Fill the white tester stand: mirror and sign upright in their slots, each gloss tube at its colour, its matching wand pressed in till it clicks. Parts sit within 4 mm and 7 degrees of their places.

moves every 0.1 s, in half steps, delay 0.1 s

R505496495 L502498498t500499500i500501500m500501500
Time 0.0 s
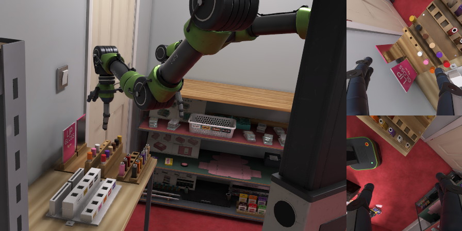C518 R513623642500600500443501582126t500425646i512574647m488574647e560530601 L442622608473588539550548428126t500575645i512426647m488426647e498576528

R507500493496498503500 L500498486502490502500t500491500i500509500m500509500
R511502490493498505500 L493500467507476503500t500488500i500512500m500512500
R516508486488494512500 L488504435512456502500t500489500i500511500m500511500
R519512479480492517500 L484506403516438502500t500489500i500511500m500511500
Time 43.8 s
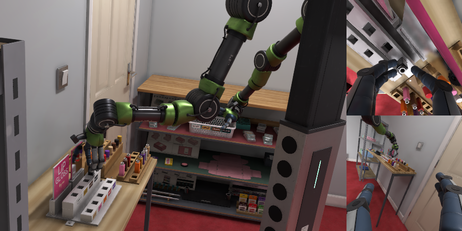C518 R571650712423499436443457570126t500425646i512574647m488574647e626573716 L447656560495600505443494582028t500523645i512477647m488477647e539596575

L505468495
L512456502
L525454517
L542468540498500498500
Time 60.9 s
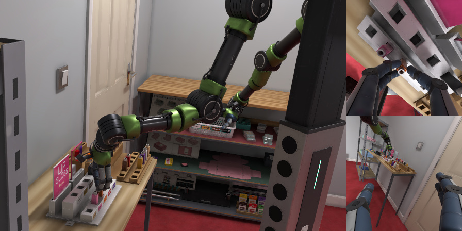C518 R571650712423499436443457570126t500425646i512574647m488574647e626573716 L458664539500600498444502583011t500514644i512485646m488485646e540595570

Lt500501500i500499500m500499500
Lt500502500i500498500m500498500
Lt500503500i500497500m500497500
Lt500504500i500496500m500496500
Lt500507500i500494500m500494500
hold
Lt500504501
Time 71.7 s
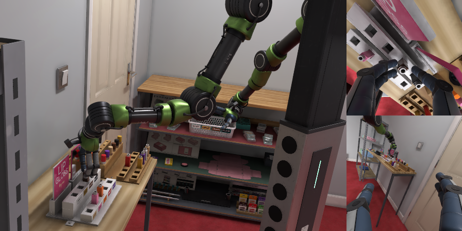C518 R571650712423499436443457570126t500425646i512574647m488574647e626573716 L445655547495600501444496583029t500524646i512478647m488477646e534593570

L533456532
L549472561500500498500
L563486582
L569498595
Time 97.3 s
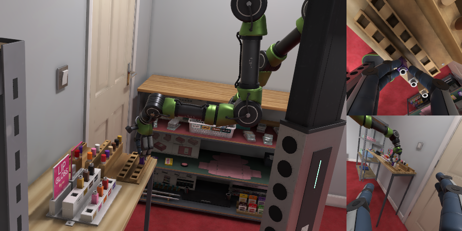C518 R571650712423498436443457570126t500425646i512574647m488574647e626573716 L487664614500600500443500582015t500517646i512485647m488485647e582600586

Lt500494497i500505498m500505498
Lt500488494i500510495m500509495
L502496498t500482492i500513494m500512494
L502476498t500486495i500510496m500510496
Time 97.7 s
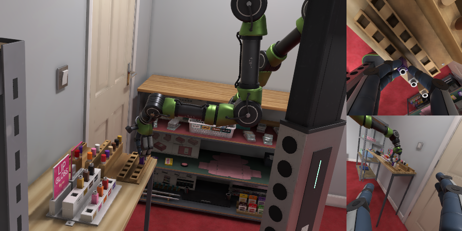C518 R571650712423498436443457570126t500425646i512574647m488574647e626573716 L487664614500600500443500582012t500516645i512487647m488487647e582600586

L499454492
L485446468i500510496
L471450438
L456464407
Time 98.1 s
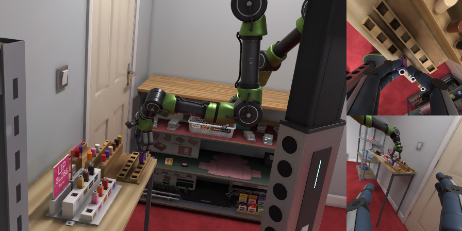C518 R571650712423498436443457570126t500425646i512574647m488574647e626573716 L486658613500600500443500582011t500515645i512487647m488487646e582600586

L446474391498500498500t500487495i500512495m500511496
L442482381t500486494i500513495m500512495
L442484379496500499500
L442486377
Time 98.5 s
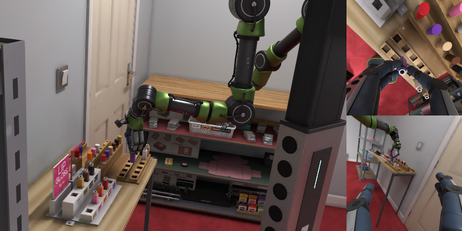C518 R571650713423498436443457570126t500425646i512574647m488574647e626573716 L477652595500600500443500582011t500515645i512487647m488487646e573601588

L444486379496500499500
L447494385
L450502396
L465520426
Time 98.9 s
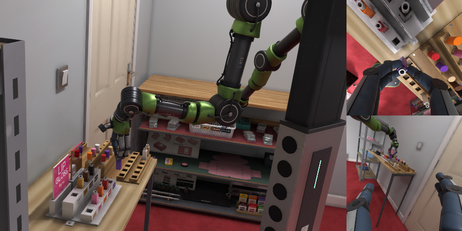C518 R571650712423499436443457570126t500425646i512574647m488574647e626573716 L467650573501600498443502582011t500515645i512487647m488487646e558601585

L481532456
L495528482
L499514494
L502504500
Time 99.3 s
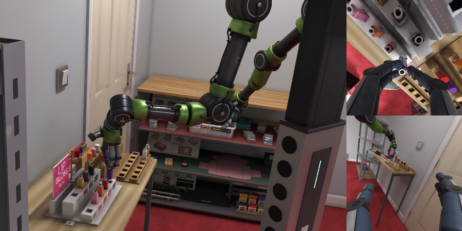C518 R571650712423499436443457570126t500425646i512574647m488574647e626573716 L461655563501600498443502582011t500515645i512487647m488487646e551600581

hold
hold
hold
hold
L504498499502500502500
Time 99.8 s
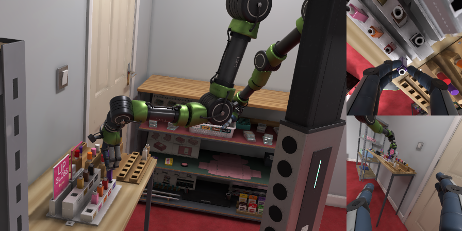C518 R571650712423499436443457570126t500425646i512574647m488574647e626573716 L461656563501600498443503582011t500515645i512487647m488487646e551600581

L506500499505502505500
L506504499505502505500
L504508499
L502510500
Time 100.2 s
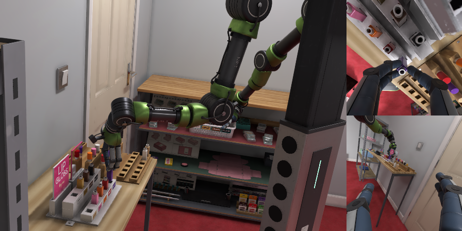C518 R571650712423499436443457570126t500425646i512574647m488574647e626573716 L462656563499600500444499583011t500515645i512487647m488487646e552600581

L502512500
L502512500
L502512500
L502512500
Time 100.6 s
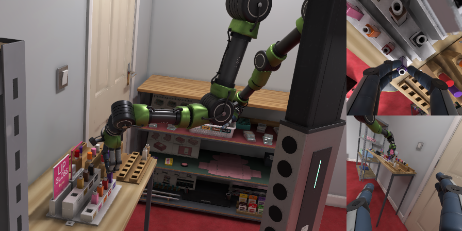C518 R571650712423499436443457570126t500425646i512574647m488574647e626573716 L462659563499600500444499583011t500515645i512487647m488487646e552600581

L502512498
L502512498
L502512498
L502512500
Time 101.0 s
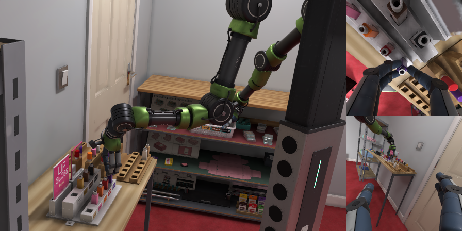C518 R571650712423499436443457570126t500425646i512574647m488574647e626573716 L462661563499600500444499583011t500515645i512487647m488487646e552600581

L502512500i500514494
L502510500
hold
hold
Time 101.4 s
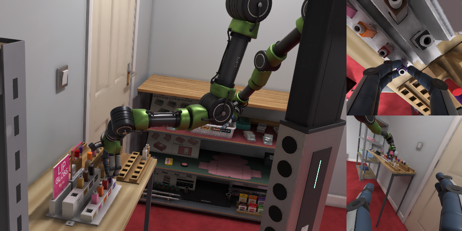C518 R571650712423499436443457570126t500425646i512574647m488574647e626573716 L462664563499600500444499583011t500515645i512487646m488487646e552600581

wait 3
L504500499
hold
hold
L502500500
hold
hold
L502500500t500493498i500508497m500507498
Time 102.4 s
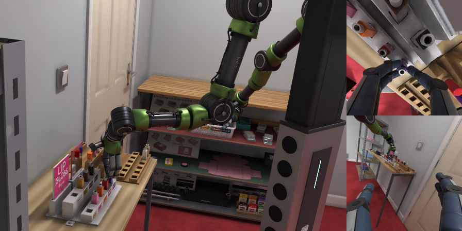C518 R571650712423499436443457570126t500425646i512574647m488574647e626573716 L462664563499600500444499583011t500515645i512487646m488487646e552600581

Lt500499500i500501500m500501500
Lt500501500i500499500m500499500
Lt500502500i500497500m500497500
Lt500503500i500496500m500496500
Lt500507500i500492500m500493500
Lt500507500i500492500m500493500
Lt500504500i500495500m500495500
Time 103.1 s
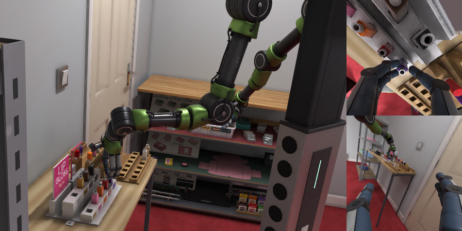C518 R571650712423499436443457570126t500425646i512574647m488574647e626573716 L462664563499600500444499583020t500519645i512482647m488482647e552600581

hold
hold
L502486500
L502464500
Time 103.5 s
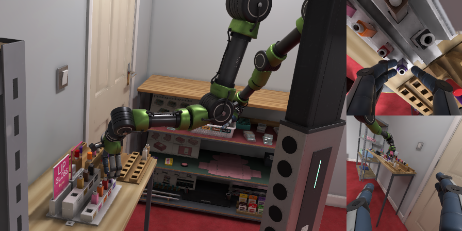C518 R571650712423499436443457570126t500425646i512574647m488574647e626573716 L462664563499600500444499583029t500523645i512477647m488477647e552600581

L508444513
L520434540
L533442570
L544462597
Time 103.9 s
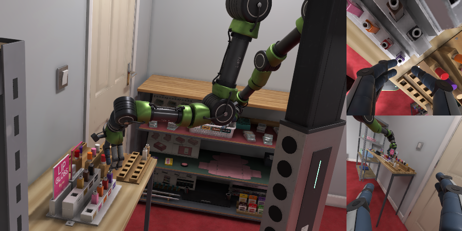C518 R571650712423499436443457570126t500425646i512574647m488574647e626573716 L464654567498600500444499583029t500523645i512477647m488477647e555600582

L551480612
L554492617
L556496617502498498500
L554496617
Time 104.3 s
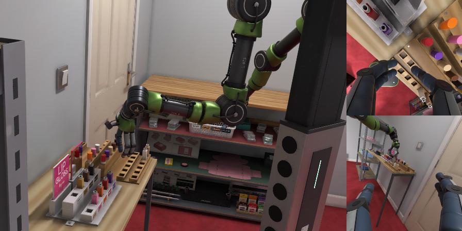C518 R571650713423498436443457570126t500425646i512574647m488574647e626573716 L472651587499600499444500583029t500523645i512477647m488477647e566601587

L554496619
L554498619
L553502615
L550508610
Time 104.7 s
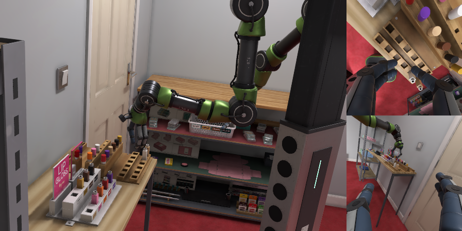C518 R571650712423498436443457570126t500425646i512574647m488574647e626573716 L482651609500600499443500582029t500523645i512477647m488477647e577601587

L542518591502498500500
L529534558
L514536528
L505526509
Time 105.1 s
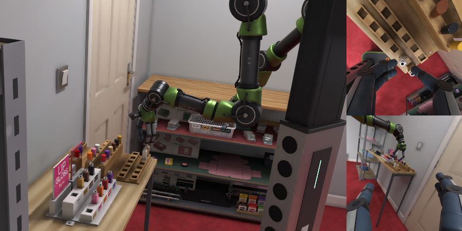C518 R571650713423498436443457570126t500425646i512574647m488574647e626573716 L489655624500600499442500582029t500523645i512477647m488477647e581600584

L502512502
hold
hold
hold
L499514496500502500500
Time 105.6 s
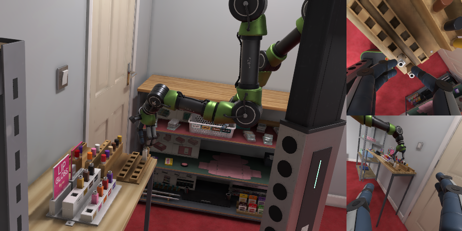C518 R571650712423498436443457570126t500425646i512574647m488574647e626573716 L489657625500600500442500582029t500523645i512477647m488477647e581600584

L499528496i500501500m500501500
L499536496t500497499i500503499m500503499
L500534498t500498500i500502500m500502500
L502522498t500497499i500503499m500503499
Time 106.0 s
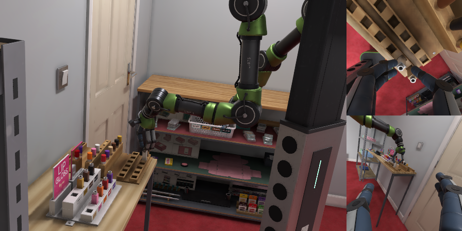C518 R571650713423499436443457570126t500425646i512574647m488574647e626573716 L489662625500600500443500582026t500522645i512479646m488479646e581600584

Lt500494499i500505499m500505499
Lt500499500i500501500m500501500
Lt500499501i500502501m500502501
Lt500498501i500503501m500503501
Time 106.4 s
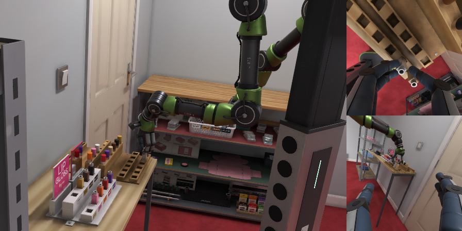C518 R571650712423498436443457570126t500425646i512574647m488574647e626573716 L489664625500600500443500582020t500518644i512482646m488482646e581600584

hold
Lt500496500i500505500m500505500
Lt500496500i500505500m500505500
Lt500501500i500503500m500503500
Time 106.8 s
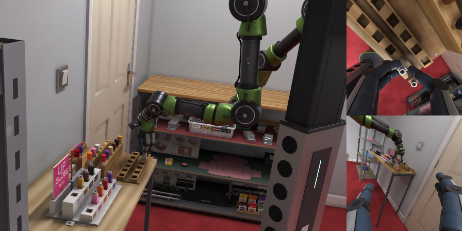C518 R571650713423498436443457570126t500425646i512574647m488574647e626573716 L489664625500600500443500582015t500517645i512484647m488485647e581600584

Lt500495498i500505498m500504498
Lt500488495i500509496m500508496
L500496498t500483493i500512495m500511495
L500476498i500511495
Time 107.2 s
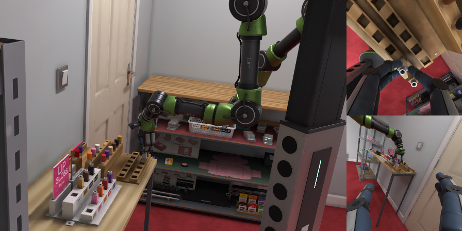C518 R571650712423498436443457570126t500425646i512574647m488574647e626573716 L489664625500600500443500582012t500515645i512486647m488486646e581600584

L497454492i500512495m500512495
L487444466
L472446435
L458456407
